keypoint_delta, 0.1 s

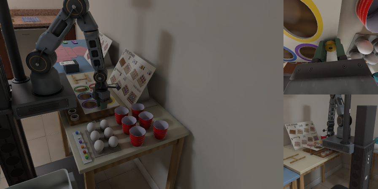R -186 628 964, 0 100 0, 66 0 -75, 27. Base. Camera 705, 3 49 87, 100 -6 0

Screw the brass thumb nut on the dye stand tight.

R500500500510500518490500482 B500500500
